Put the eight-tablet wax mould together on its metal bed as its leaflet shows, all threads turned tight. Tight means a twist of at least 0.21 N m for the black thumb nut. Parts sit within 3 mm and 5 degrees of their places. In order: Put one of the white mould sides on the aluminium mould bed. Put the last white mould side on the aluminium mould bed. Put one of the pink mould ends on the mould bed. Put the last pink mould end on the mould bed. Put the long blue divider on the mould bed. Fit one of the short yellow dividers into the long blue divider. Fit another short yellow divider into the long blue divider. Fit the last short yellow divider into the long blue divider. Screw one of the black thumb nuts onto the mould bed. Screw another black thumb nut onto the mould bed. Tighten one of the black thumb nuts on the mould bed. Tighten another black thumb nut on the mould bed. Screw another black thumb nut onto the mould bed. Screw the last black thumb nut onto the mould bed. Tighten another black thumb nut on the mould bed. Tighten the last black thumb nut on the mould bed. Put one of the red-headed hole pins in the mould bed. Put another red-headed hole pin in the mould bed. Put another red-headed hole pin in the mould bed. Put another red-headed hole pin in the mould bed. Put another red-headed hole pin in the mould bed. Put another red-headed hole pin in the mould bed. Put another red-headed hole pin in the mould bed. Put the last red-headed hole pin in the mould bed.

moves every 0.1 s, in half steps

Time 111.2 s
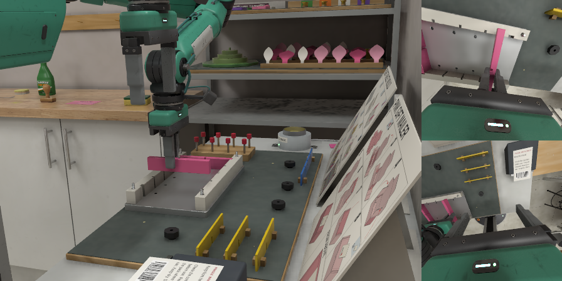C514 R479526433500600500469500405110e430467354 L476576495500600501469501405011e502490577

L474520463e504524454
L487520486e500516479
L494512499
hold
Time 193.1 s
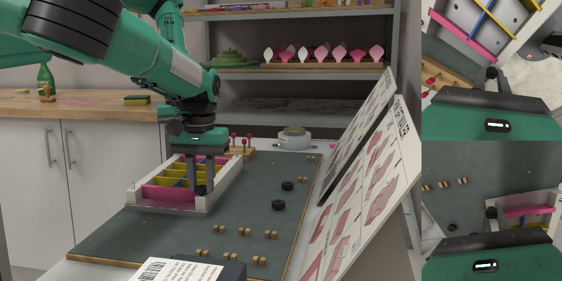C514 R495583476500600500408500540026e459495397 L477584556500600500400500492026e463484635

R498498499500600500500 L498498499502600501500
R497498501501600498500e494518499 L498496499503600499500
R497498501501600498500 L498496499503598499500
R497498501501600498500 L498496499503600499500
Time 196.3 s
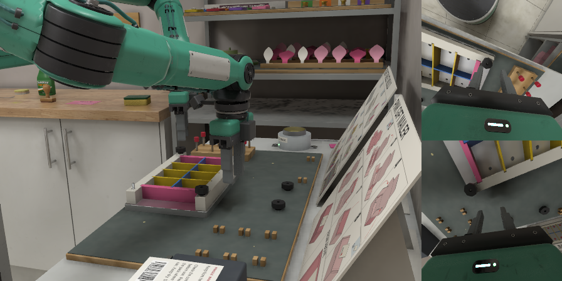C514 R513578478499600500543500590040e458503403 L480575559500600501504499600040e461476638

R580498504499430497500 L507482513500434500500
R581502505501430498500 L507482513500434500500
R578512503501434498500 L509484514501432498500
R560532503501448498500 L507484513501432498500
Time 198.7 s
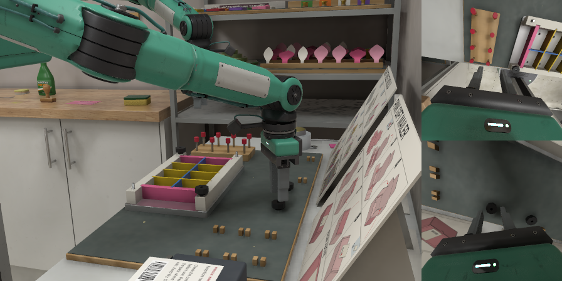C514 R535589479500600501482499598040e463504427 L492558577501600501469501405040e442469648

hold
L498498499
hold
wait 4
R496510498
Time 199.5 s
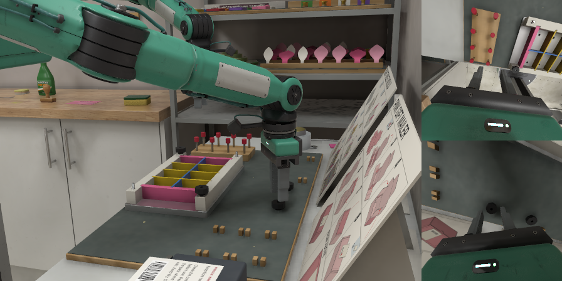C514 R535589479500600501482499598040e463504427 L492557577500600501469501405040e442469648

R495524497
R495526497
R496520498
R496512498
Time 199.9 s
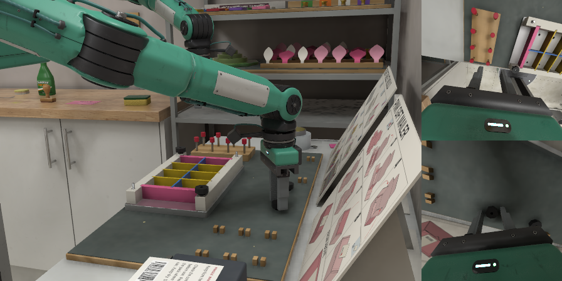C514 R534595479500600500482499598040e462507429 L492557577500600501469501405040e442469648

hold
hold
R498496499500500500460
hold
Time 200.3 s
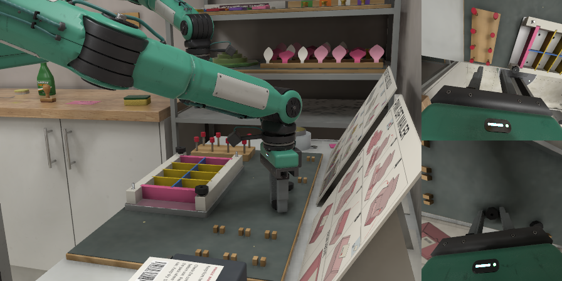C514 R534595479500600500482500598026e462507430 L492557577500600501469501405040e442469648

hold
hold
hold
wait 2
R496484498
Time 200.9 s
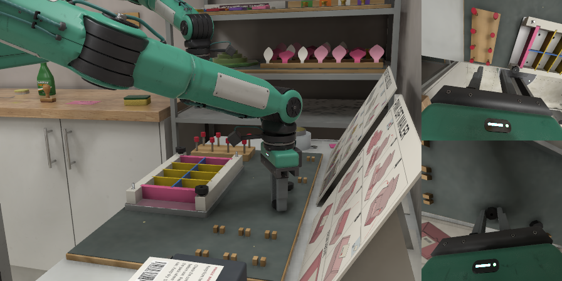C514 R534595479500600500482500598026e462507430 L492557577500600501469501405040e442469648

R496466498
R494444499500496500500
R489428499500490500500
R479432500500474500500
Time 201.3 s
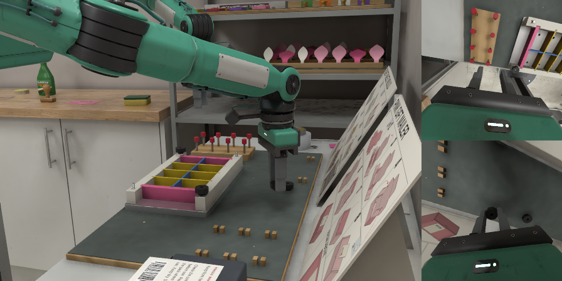C514 R533582479500600500476500597026e463502423 L492557577500600501469501405040e442469648

R468450501500456500500
R462470502500446500500
R462482502500444500500
R462492502499444502500
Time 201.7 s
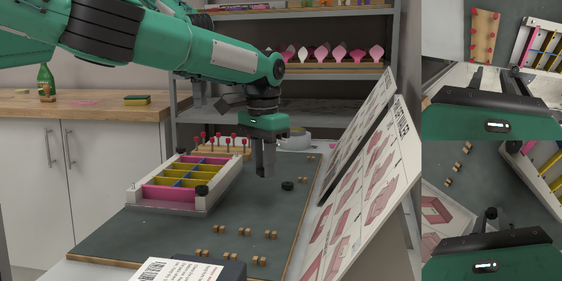C514 R526577480501600500440500580026e464497415 L492557577500600501469501405040e442469648

R462494502499444502500
R464496503500444500500
R462498502500444500500
R462498502500444500500
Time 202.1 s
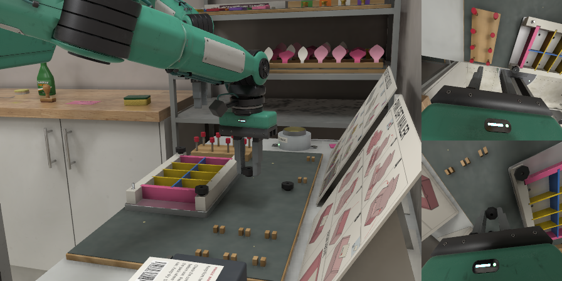C514 R518576481501600500412501548026e463496410 L492557577500600501469501405040e442469648

R462498502502446501500
R462498502501444503500
R462498502499444502500
R463496505500444500500
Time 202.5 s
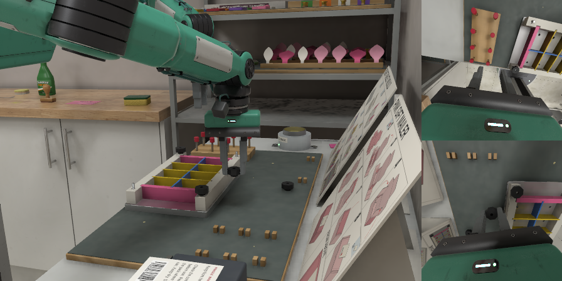C514 R511576482500600500400500507026e462495407 L492557577500600501469501405040e442469648

R463496505500444500500
R462498502500444500500
R463498501500444500500
R463498501500446500500
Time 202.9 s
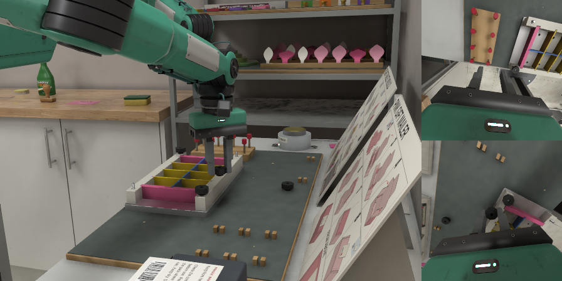C514 R503576483500600500407500464026e462493404 L492557577500600501469501405040e442469648

R462498502500446500500
R463498505500444500500
R464496503500444500500
R462498502500444500500
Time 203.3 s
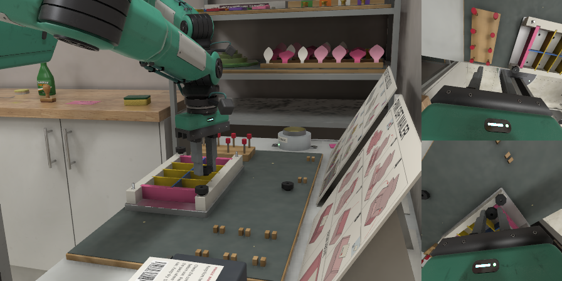C514 R495576484501600500430501429026e462491402 L492557577500600501469501405040e442469648

R462498502499444502500
R462498502499444502500
R462498502500444500500
R465496502500444500500
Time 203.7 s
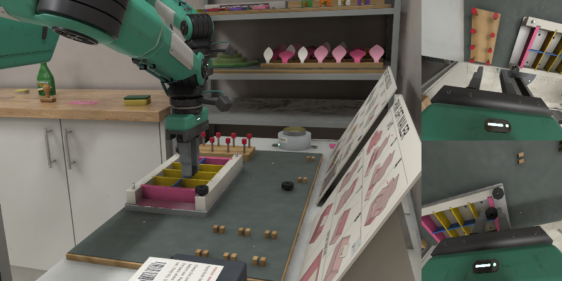C514 R488576485500600500466500406026e462489401 L492557577500600501469501405040e442469648

R464496503500444500500
R462498502500446500500
R462498502500444500500
R464498503499444502500
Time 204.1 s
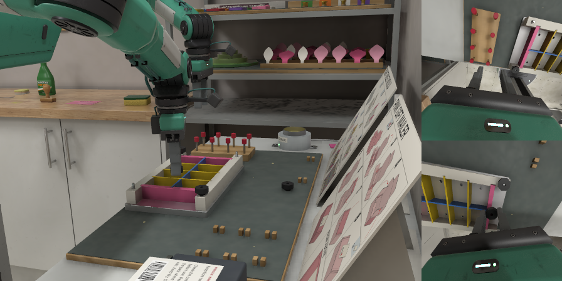C514 R480576486500600500508500400026e463486401 L492557577500600501469501405040e442469648

R464498503499444502500
R464498503500444500500
R462498502500444500500
R462498502500444500500
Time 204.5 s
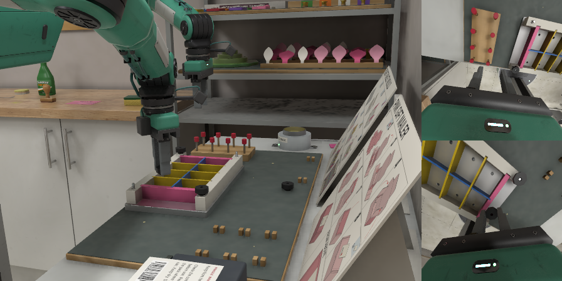C514 R473576487500600500549500413026e463484402 L492557577500600501469501405040e442469648

R462496502502444501500
R462496502502444501500
R462498502500444500500
R462500502498444499500
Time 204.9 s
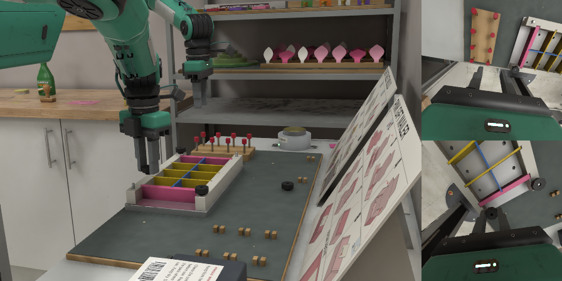C514 R465575487500600500581500441026e464481403 L492557577500600501469501405040e442469648

R464500503500446500500
R464504503500446500500
R465508502500448500500
R472512501500460500500
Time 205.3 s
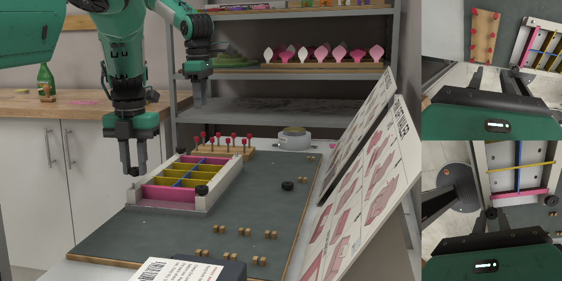C514 R458577488500600500597500477026e465479406 L492557577500600501469501405040e442469648

R484516500500476500500
R491510500
hold
R498498499500500500500
hold
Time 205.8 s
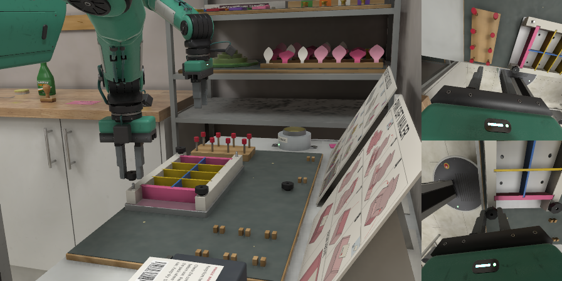C514 R457579489500600500599500484026e466480407 L492557577500600501469501405040e442469648

hold
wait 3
R499506497
R499512497
R498514499
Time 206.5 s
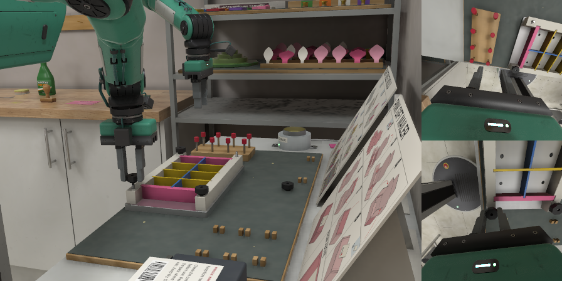C514 R457581489500600500599500484026e466480407 L492557577500600501469501405040e442469648

R498512499
R496512498
R496512498
R498508499
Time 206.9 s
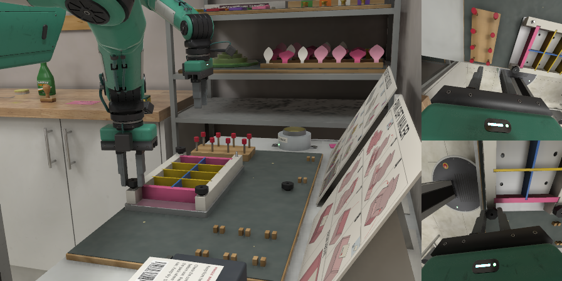C514 R457583489500600500599500484026e465482408 L492557577500600501469501405040e442469648

hold
hold
hold
L504500488500506500500
L516504475500516500500
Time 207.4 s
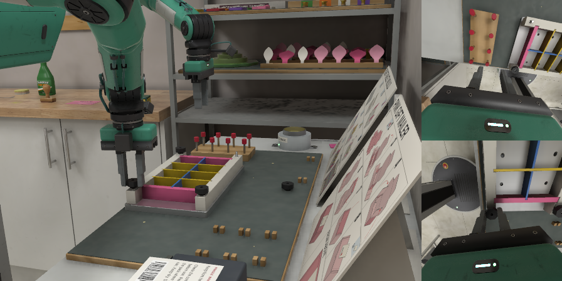C514 R457583489500600500599500484026e465482408 L493558575500600501466501406040e443470647

L532512454500530500500
L545518433500544500500
L554520420500554500500
L559522416500558500500
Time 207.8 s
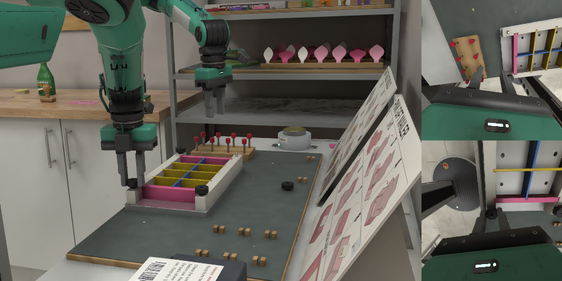C514 R457583489500600500599500484026e465482408 L504562561500600501436500423040e459476639

L560522414501558498500
L561522412501558498500e588528425
L561522412500558500500e583520422
L561522412500558500500
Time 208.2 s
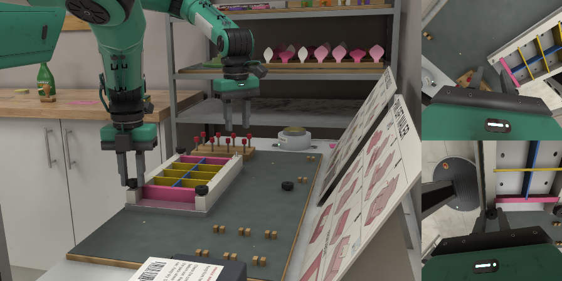C514 R457583489500600500599500484026e465482408 L518568542500600501409500459040e478482623

L561524412501560498500
L561524412501560498500
L560522414500558500500
L562522415500558500500
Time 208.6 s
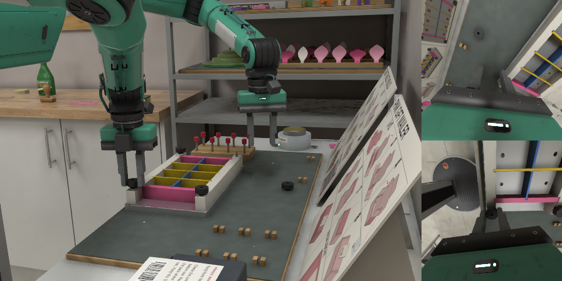C514 R457583489500600500599500484026e466482408 L532574523499600501400499502040e492487604

L559530416498558499500e545518404
L554538422499552497500
L539548444499538497500
L521556470500522500500
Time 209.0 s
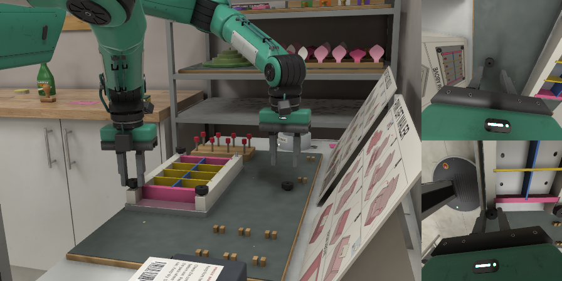C514 R457583489500600500599500484026e466483408 L542583509500600501407499536040e500492585

L507548490
L499530497499502497500
L498512499
hold
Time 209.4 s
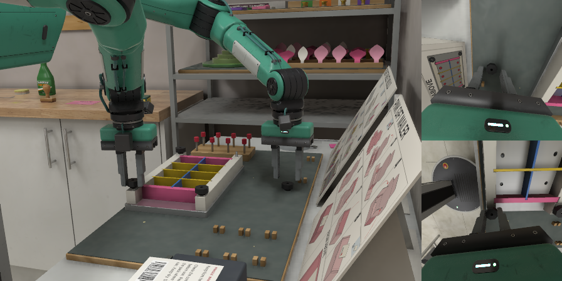C514 R457583489500600500599500484026e466482408 L543589508500600501408500538040e500496581

hold
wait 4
L497512501
L499524502501500503500
L499526502
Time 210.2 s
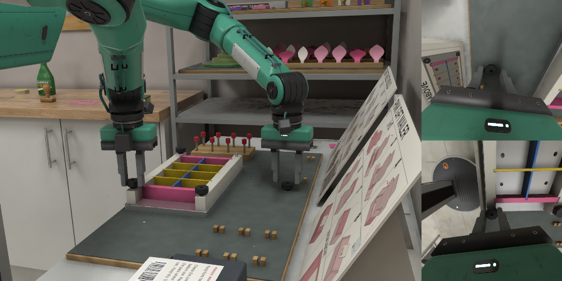C514 R457583489500600500599500484026e466483408 L543592508500600501408499538040e499498580

L500518500500500500460
L496510498
hold
hold
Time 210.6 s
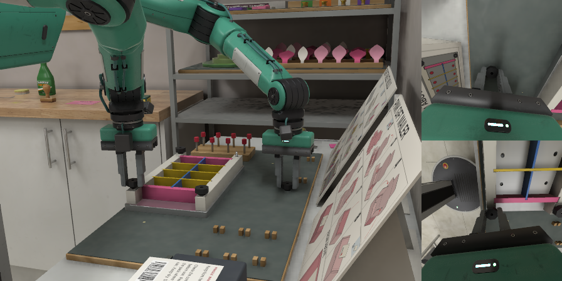C514 R457583489500600500599500484026e466483408 L543595509500600501407499538026e499499580

L498498499
L498488499
L498472499
L497448501500496500500e506470510
L494432503500488500500
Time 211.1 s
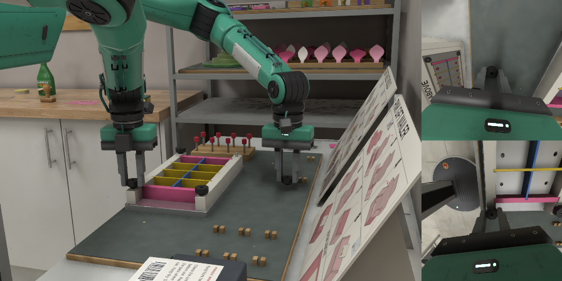C514 R457583489500600500599500484026e466482408 L543589509500600501407499537026e500496581

L491436509500472500500
L486454513500456500500
L484470516500446500500
L482480517500444500500
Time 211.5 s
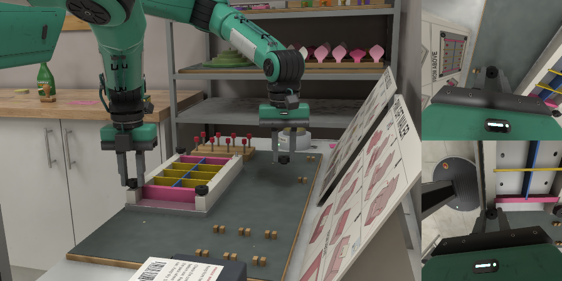C514 R457583489500600500599500484026e466482408 L541579511500600500400500508026e499491588

L482488517500446500500e495496518
L484492516500446500500e494498515
L484492516500444500500e494500515
L483494518502444501500
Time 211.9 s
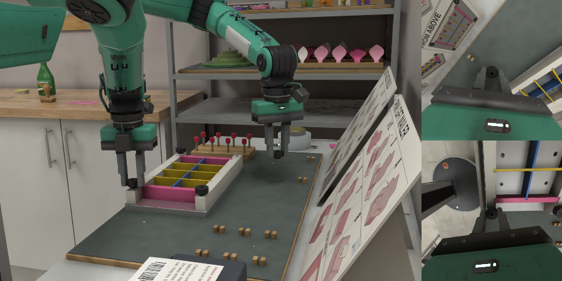C514 R457583489500600500599500484026e466482408 L537577515500600500406500466026e497491593

L482496517500446500500
L482498516500446500500
L483498518500446500500
L484496516500444500500
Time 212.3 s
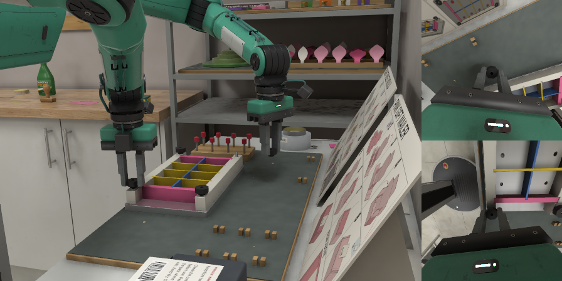C514 R457583489500600500599500484026e466482408 L534577520500600501427500431026e494492598

L482496516500444500500e491500516
L482498517500446500500e492498514
L483498518500446500500
L483498518500444500500
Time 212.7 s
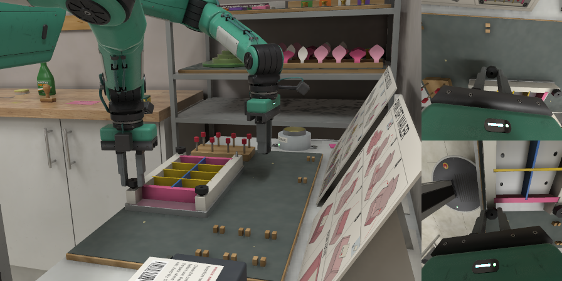C514 R457583489500600500599500484026e466482408 L531576524500600500462500408026e492492602

L482496516500446500500
L482496516500446500500
L484498516500444500500
L484498516500444500500
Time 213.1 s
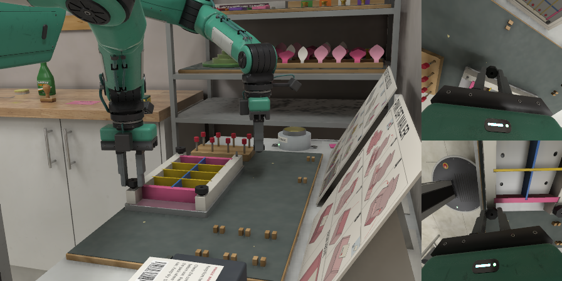C514 R457583489500600500599500484026e466482408 L527576527500600500503500400026e489493607

L483496518500446500500e489500517
L482496517500446500500e493494512
L484496516501446498500e491500513
L484498516500444500500e488504514
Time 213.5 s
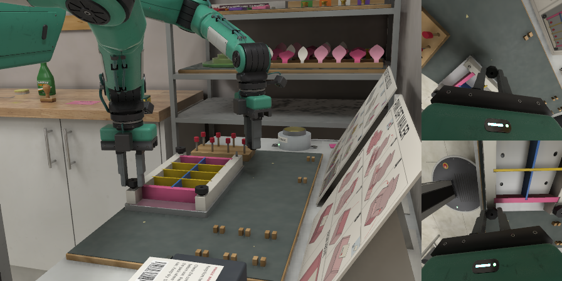C514 R457583489500600500599500484026e466482408 L524576531500600501543501410026e486492611

L482498516500444500500
L482496517500446500500
L482498517500446500500
L484498516500444500500
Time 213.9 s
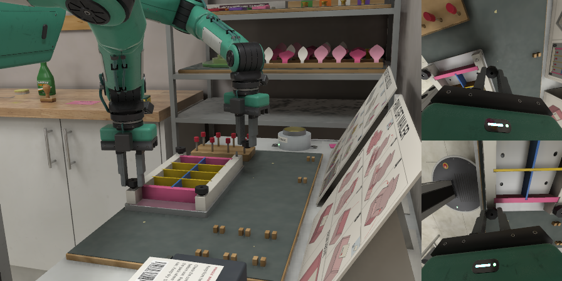C514 R457583489500600500599500484026e465482408 L521576535500600500576500435026e482493615

L484498516500444500500
L484498516500446500500
L483498518501446498500e489500512
L482502517503446499500e491496513
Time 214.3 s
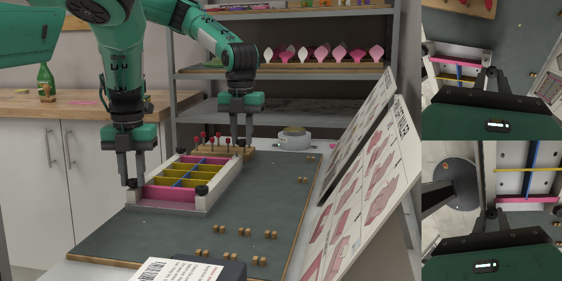C514 R457583489500600500599500484026e466482408 L518576539500600501596500472026e479493619

L482504516500446500500
L484506516500448500500
L487510511500460500500
L490514506500476500500
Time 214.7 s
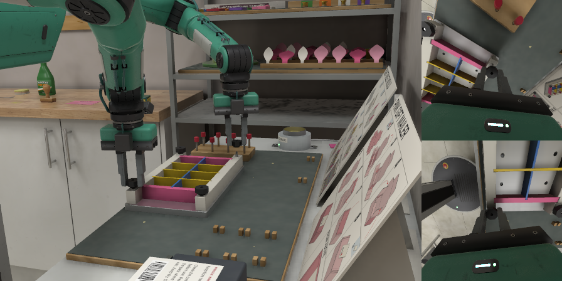C514 R457583489500600500599500484026e465482408 L515578543500600501600500509026e476494622

L496508503500490500500
hold
hold
hold
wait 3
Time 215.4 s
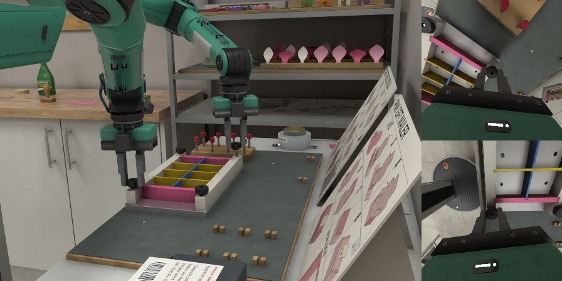C514 R457583489500600500599500484026e465482408 L514579543500600501599500513026e476494622

L498504499
L501510498
L499512497
L498512499
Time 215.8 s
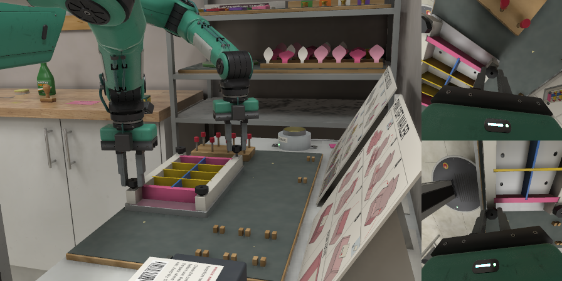C514 R457583489500600500599500484026e465482408 L515581543500600501599500513026e476495621

L498510499
L498508499498498499500
L496506498
L496502498500500500500
hold
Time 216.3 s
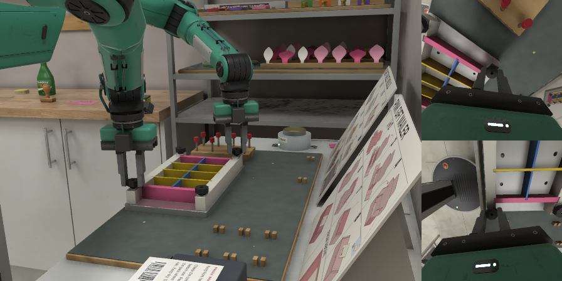C514 R457583489500600500599500484026e465482408 L515583543500600500599500514026e476496621

hold
R498502499500546500500 L496502498500546500500
R498502499500592500500 L496502498500592500500e509488496
R498502499500606500500 L496502498500610500500
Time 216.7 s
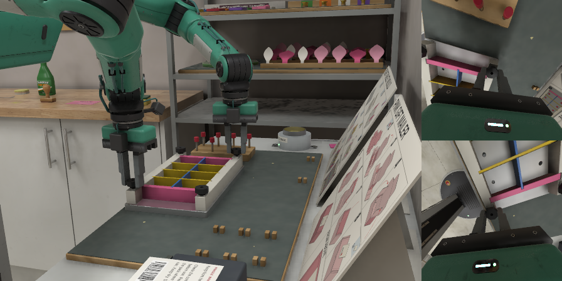C514 R457583489500600500583500444026e464486406 L515583543500600500596500471026e477494621

R498502499500608500500 L498502499500612500500
R498502499500610500500 L499502497500612500500
R500502500500610500500 L499502497500610500500e510490494
R500502500502610501500 L499502497500612500500
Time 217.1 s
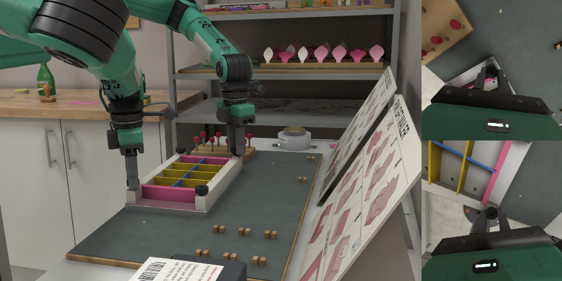C514 R457583489500600500516500401026e460496401 L515583544500600500543501410026e478492621

R500502500501610498500 L499502497500612500500
R500502500500610500500 L499502497500612500500e512488491
R500502500502612501500 L499502497500612500500
R500500500503612499500 L500502496500612500500
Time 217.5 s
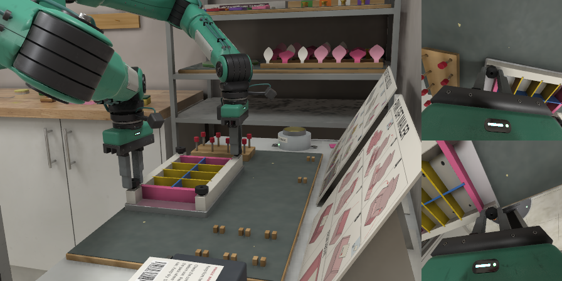C514 R457583489500600500438500421026e455507398 L515583544500600500462500408026e479489620

R500500500503610499500 L500502496500612500500
R500500500502608501500 L498502495500612500500e511488492
R500500500503610499500 L498502495500612500500
R500500500503610499500 L498502495500612500500
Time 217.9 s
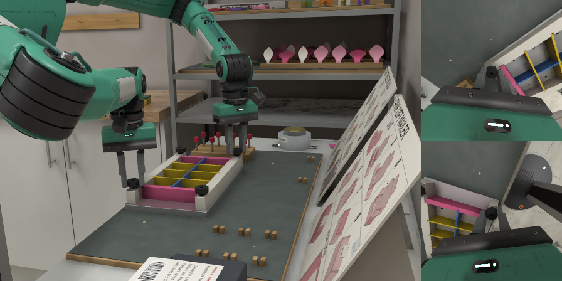C514 R457583488500600500400500491026e448518397 L515583544500600500406500466026e480487620

R500500500503610499500 L498502495500612500500
R500500500503610499500 L498502495500612500500e508492493
R500500500503608499500 L497502494500610500500
R500498500503608499500 L497502494500610500500
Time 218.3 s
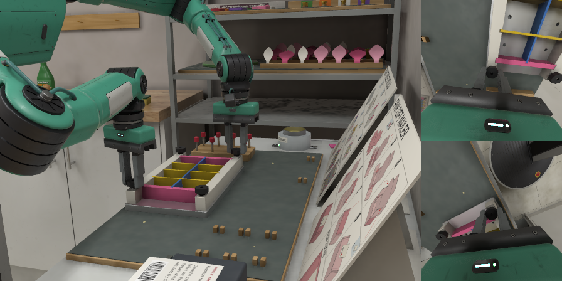C514 R457584488500600500426500567026e439529397 L515583544500600501411499546026e481485619

R500498500503610499500 L497502494500612500500e512486491
R500498500503608499500 L497502494500612500500
R500498500503608499500e474530511 L497502494500612500500
R500498500503608499500e495506504 L496500495500612500500
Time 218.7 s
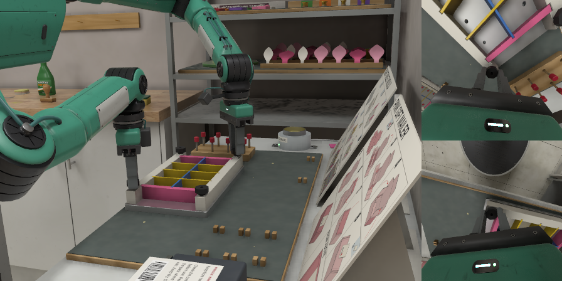C514 R457584488499600500499500600026e431539400 L515583544500600501474499597026e483483618

R500498500503610499500e502498501 L496500495500612500500
R500498500503610499500e496504503 L496500495500612500500
R502498501503608499500e494506503 L496500495500612500500
R502498501503608499500e499502502 L496500495500612500500
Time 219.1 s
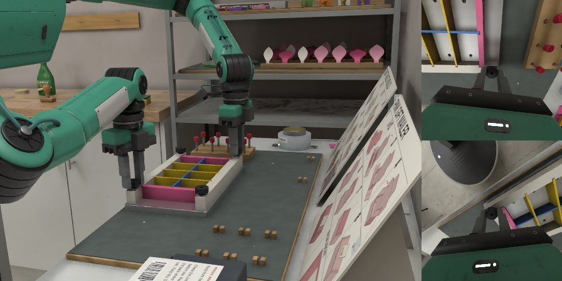C514 R457584488499600500572501569026e430539400 L515583544500600501554499584026e484480617

R501498503501600498500e490510506 L496500495500604500500
R501498503501562498500 L495500497500566500500
R501498503503524499500
hold
